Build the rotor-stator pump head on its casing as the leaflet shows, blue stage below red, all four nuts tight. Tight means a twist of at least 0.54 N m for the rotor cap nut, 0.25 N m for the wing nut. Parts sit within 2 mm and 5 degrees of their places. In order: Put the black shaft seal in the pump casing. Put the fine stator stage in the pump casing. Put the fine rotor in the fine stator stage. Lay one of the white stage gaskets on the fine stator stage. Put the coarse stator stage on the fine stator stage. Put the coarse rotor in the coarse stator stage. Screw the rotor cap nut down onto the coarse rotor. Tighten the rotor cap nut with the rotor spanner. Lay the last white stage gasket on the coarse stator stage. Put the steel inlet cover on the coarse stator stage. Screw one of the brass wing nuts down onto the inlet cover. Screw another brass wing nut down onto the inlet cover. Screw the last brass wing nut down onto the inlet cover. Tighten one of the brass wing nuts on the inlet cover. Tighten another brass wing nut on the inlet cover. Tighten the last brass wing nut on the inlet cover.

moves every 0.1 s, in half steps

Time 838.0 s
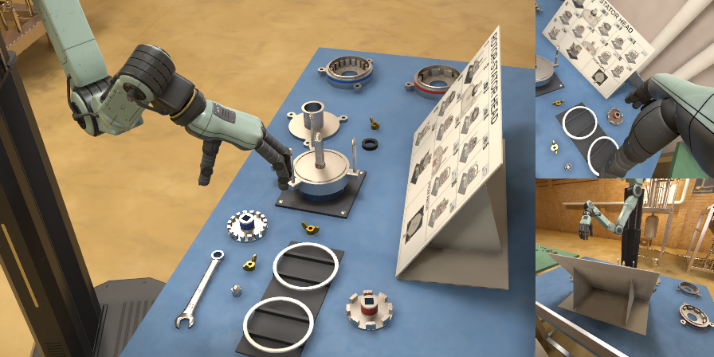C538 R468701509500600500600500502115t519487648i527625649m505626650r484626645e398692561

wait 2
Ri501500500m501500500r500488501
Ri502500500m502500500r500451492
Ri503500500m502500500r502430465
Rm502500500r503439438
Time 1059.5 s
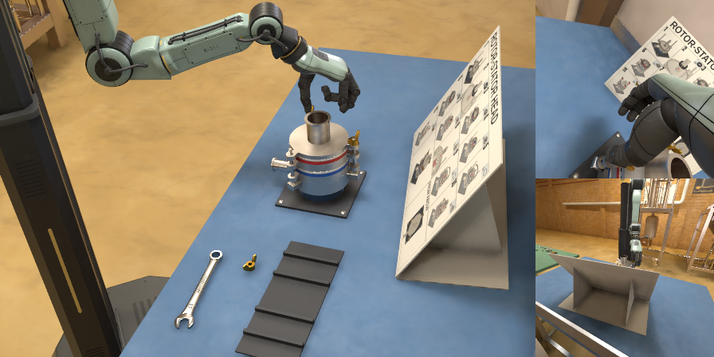C538 R512736613500600500600500507059t522510649i530589650m508589650r487549580e397691607

R522498474t502517499
R515498479t497520499
R509500489t494518499
Rt492517498
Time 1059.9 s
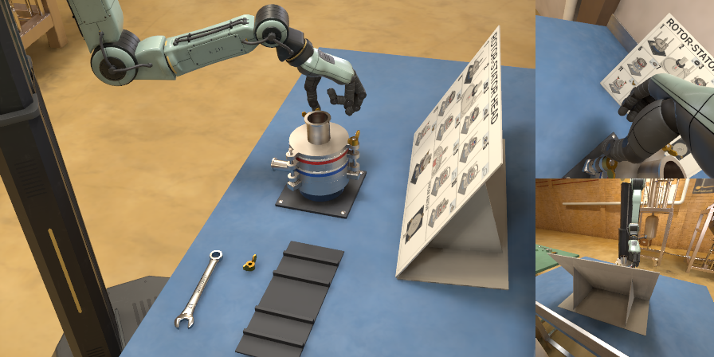C538 R514736610500600500600500506050t530519649i530589650m508589650r487549580e399691606

Rt491515498
Rt489511498
R503498499t488505500i500497500m500497500
R500498512t490504500i500494500m500494500
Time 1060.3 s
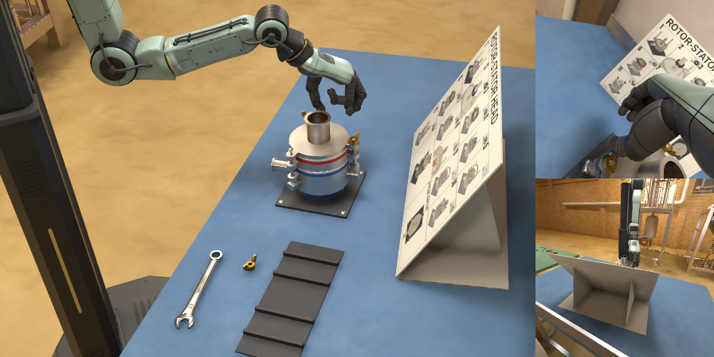C538 R514736610500600500600500506041t526528648i530588650m508588650r487549580e399691606

R495498520i500494500
R486498520t497504500i500494500m500494500
R482492515i500495500m500495500
R488468509500500500500t501505499i500496499m500497499
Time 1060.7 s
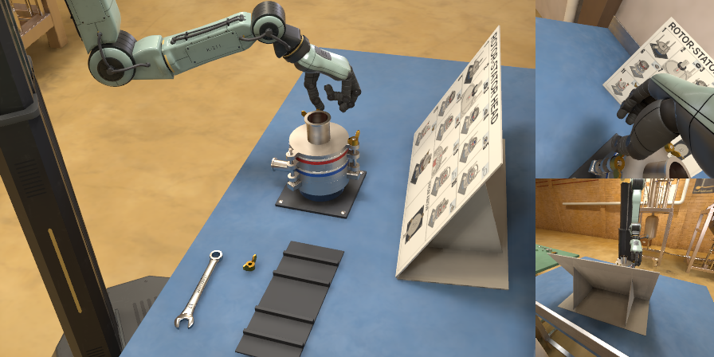C538 R512735614501600500600499506030t519532649i530581650m508581650r487549580e397691607

R495440501500502500500t500499500i500499500m500499500
R494418487500508500500t499500500
R483414469501516503500t500500501
R466428443501518503500t500501500
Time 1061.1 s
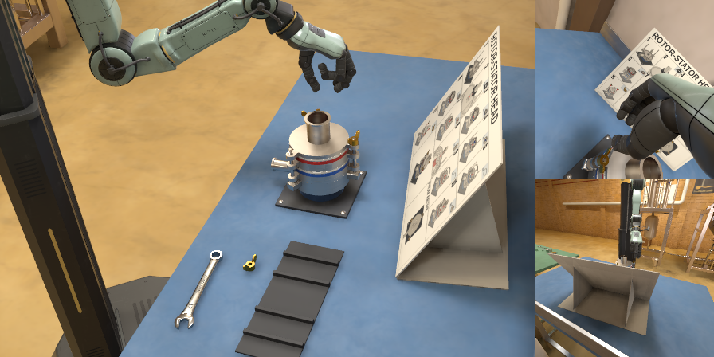C538 R510719611501600500600499500028t519532649i531580650m508580650r487549580e398691607

R454452424500516500500m500499500
R447482413500516500500
R444502409499518502500
R444518409499518502500
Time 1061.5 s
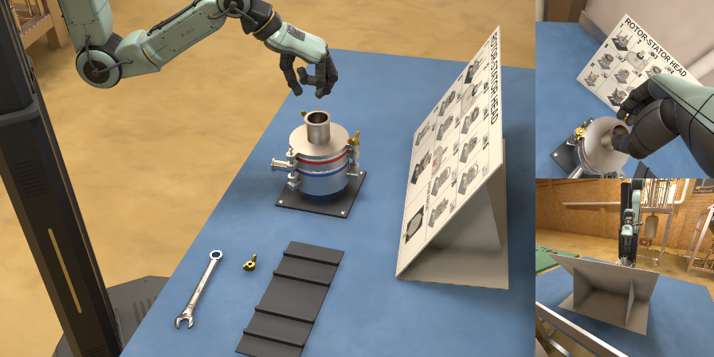C538 R499713593501600500599499487027t520533648i531580650m508579650r487549580e391691606

R446528410499518502500
R446536410499518502500
R447540413499518502500
R447544416497518501500
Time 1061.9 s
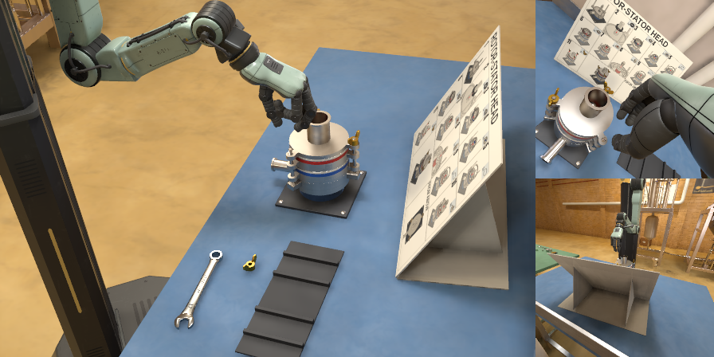C538 R487720573501600501596499474027t520533648i531580650m508579650r487549580e382691609

R448546414497518501500
R449550417497518501500
R451554418497518501500
R450556420499518502500
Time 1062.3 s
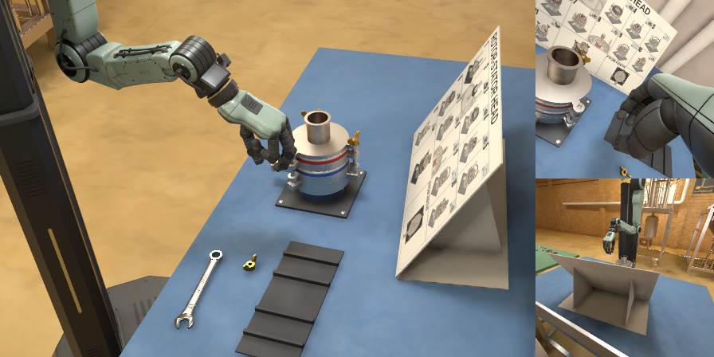C538 R476731554501600501592499461027t520533648i531580650m508579650r487549580e379691613

R451558421499518502500
R453560422497518501500
R454562424497518501500
R456566428497518501500
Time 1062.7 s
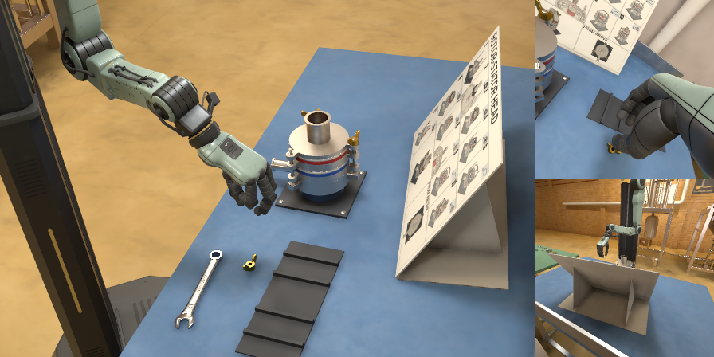C538 R466744537501600501586500449027t520533648i531580650m508579650r487549580e382691614

R462564438496516502500
R474554457496512502500
R485538475497508501500
R492520490
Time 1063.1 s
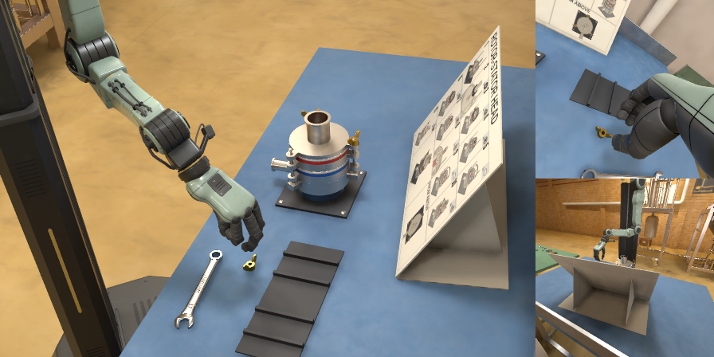C538 R460756527500600500581500442027t520533648i531580650m508579650r487549580e384691612

R497506498
hold
hold
R505512503500502500500
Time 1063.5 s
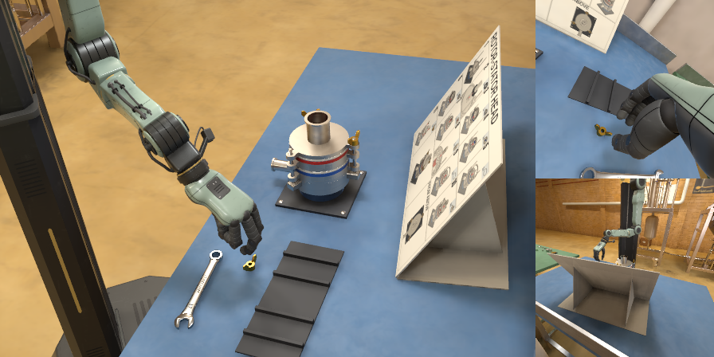C538 R459756527500600499581499441027t520533648i531580650m508579650r487549580e384691612

R511526504
R517540507
R517550507
R511552504
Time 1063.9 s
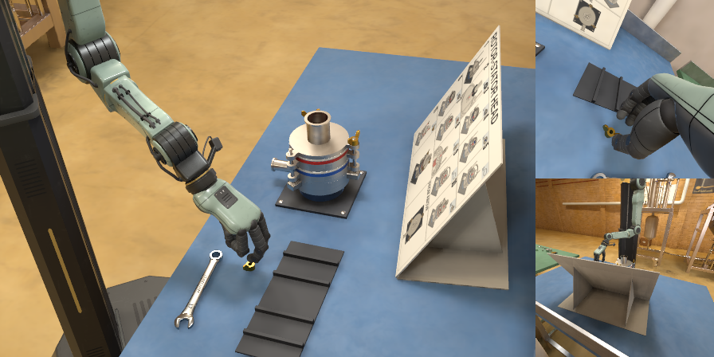C538 R462765528500600500580500441027t520533648i531580650m508579650r487549580e385691610

R506548501500500500500
R502538501
R499526502
R499512502
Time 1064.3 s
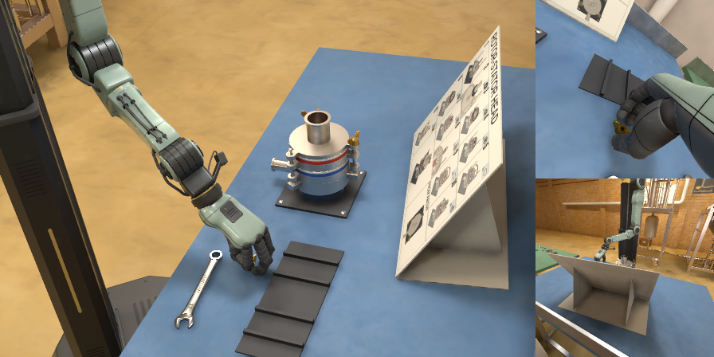C538 R463773528500600500580500441027t520533648i530579650m508579650r487549580e386691608

hold
hold
Rt500502501i500496500m500496500
Rt500504500i500494500m500495500
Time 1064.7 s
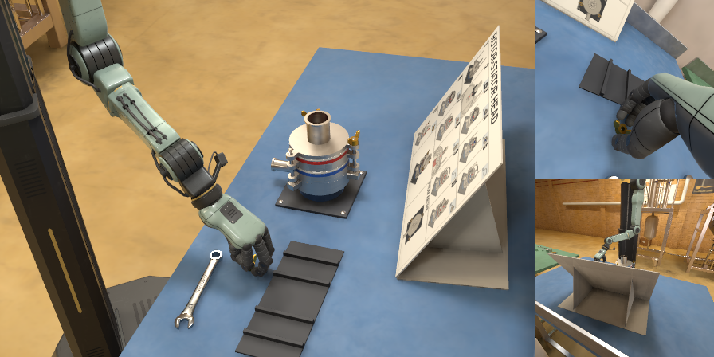C538 R463773528500600500580500441025t520533649i531577650m508577650r487549580e386691608

Rt500505500i500494500m500494500
Rt500506500i500494500m500494500
Ri500494500m500494500
Rt500506500i500494500m500494500
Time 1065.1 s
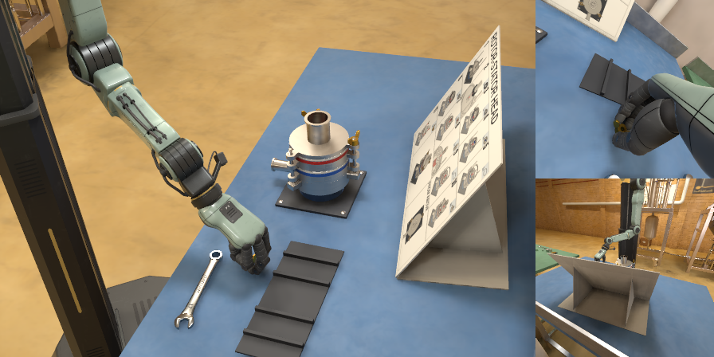C538 R463773529500600500580500441014t520537650i531570650m508570650r487549580e386691608

R501504498t500508499i500493499m500494499
Rt500503499i500493499m500499499
Rt500507498i500498499m500498499
Rt501512497i499497499m500496498r500500498
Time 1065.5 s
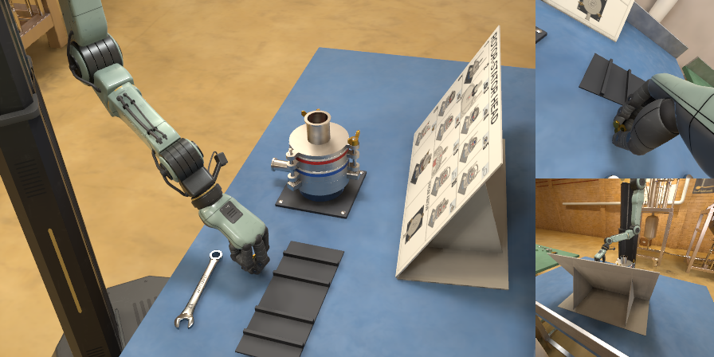C538 R463773528500600500580500441011t520537649i531566650m508568650r487549580e387691608

Rt501517495i499496498m500493497r500500496
Rt501517495i498495498
Ri498494498m499492497r500500496
Rr500500497
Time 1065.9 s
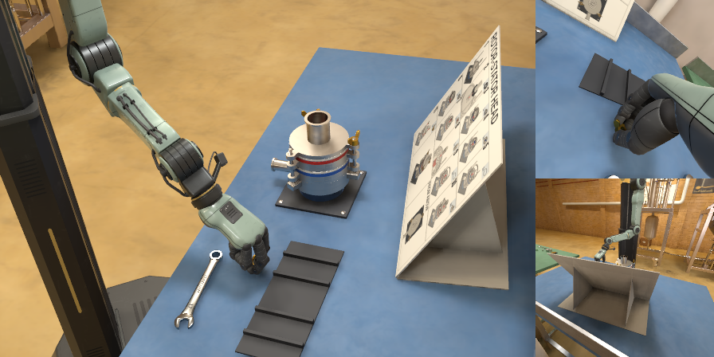C538 R463773528500600500580500441009t520539649i530567650m508568650r487549575e387691608

Rt501515496r500500497
Rr500501497
hold
R500496500r500501497
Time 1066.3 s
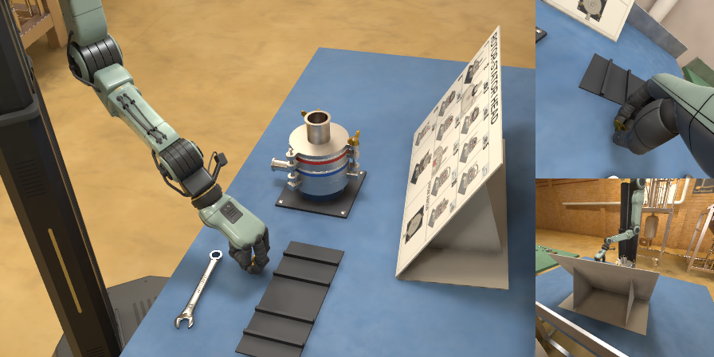C538 R463773528500600500581500441009t520539649i530567650m508568650r487550571e387691608

R500482500
R502458504i499493497r500501497
R505434512500502500500
R511420525500506500500
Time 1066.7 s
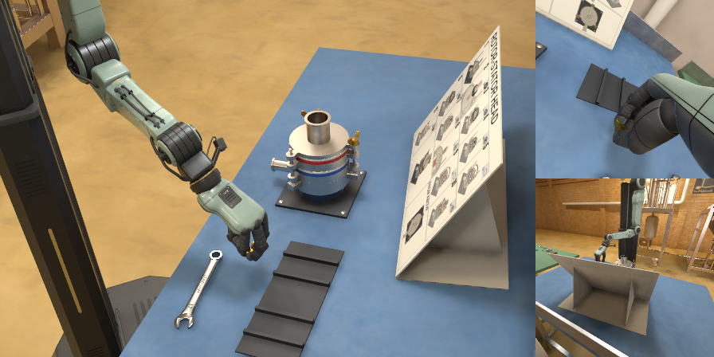C538 R464762530500600500580500439009t520539649i531566650m508568650r487551568e385691611

R522412541500506500500r499501499
R529414554502506501500
R535418560502508501500
R538422566502508501500
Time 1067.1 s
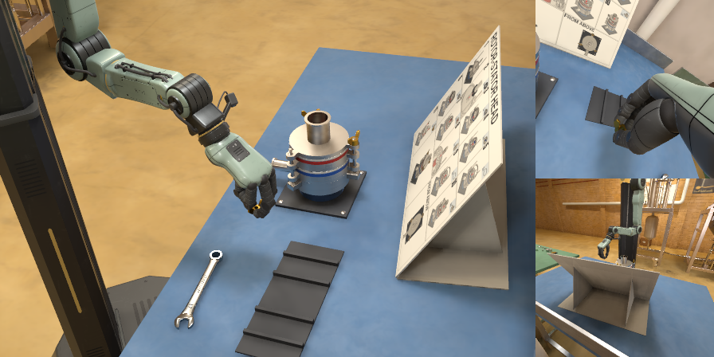C538 R470744542500600499576500435009t520539649i531566650m508568650r486552567e379691614

R539426572502506501500
R541432577502506501500
R541438580503506499500
R545446582503506499500
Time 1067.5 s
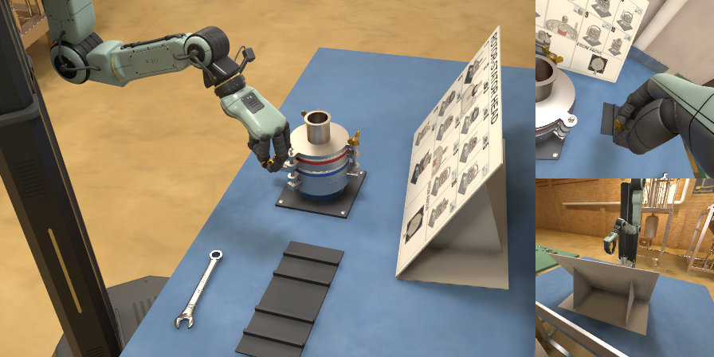C538 R479729559500600499572500431009t520539649i531566650m508568650r486552567e377691612

R546458583502506501500
R543478576502506501500
R535510562503506499500
R522530541
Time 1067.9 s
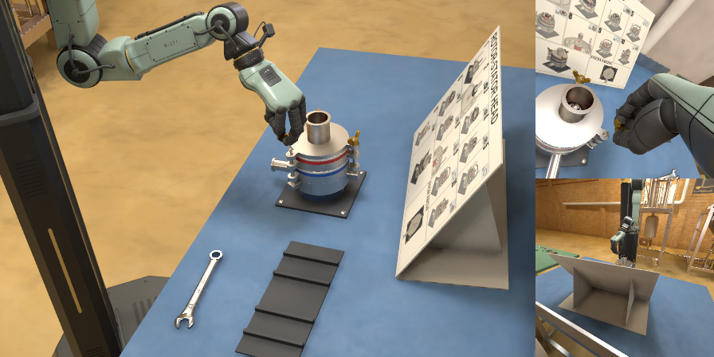C538 R488727575500600500569500428009t520539649i531566650m508568650r486552567e381691608

R509536519
R501528505500500500500
hold
R500502500
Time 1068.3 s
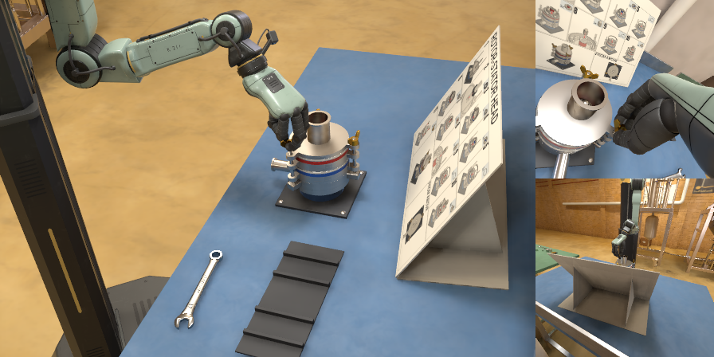C538 R488732576500600500569500427009t520539649i531566650m508568650r486552567e381691608

hold
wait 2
R501502498
R502504497
R502504497
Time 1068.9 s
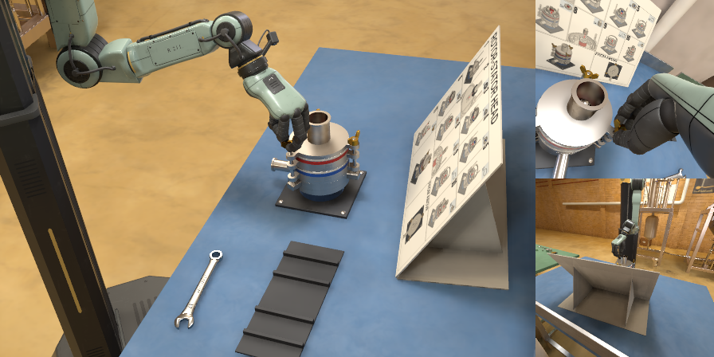C538 R488732576500600500569500427009t520539649i531566650m508568650r486552567e381691608

R501504498
R500506500
R500510500
R500512500
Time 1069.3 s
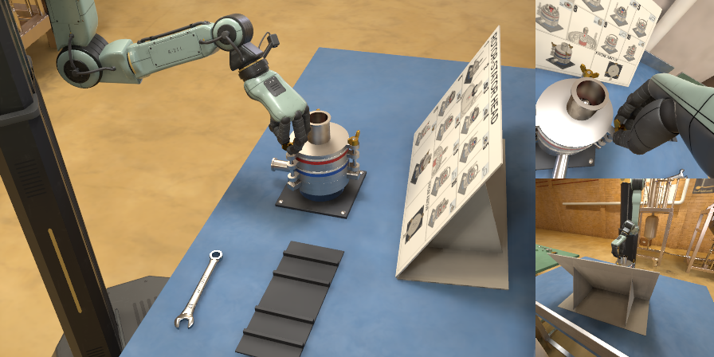C538 R489734575500600500569500428009t520539649i531566650m508568650r486552567e381691608

R498512499
R500512500
R501508498
Rt500516495i499495498m500493496
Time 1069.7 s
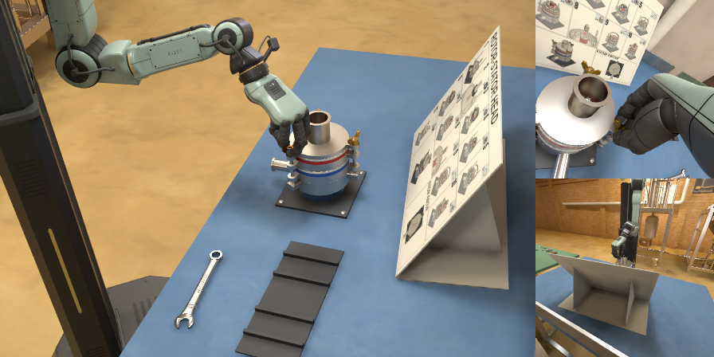C538 R488735575500600500569500428009t520539649i531566650m507567650r486552567e380691608

R500500500
hold
hold
R501500498
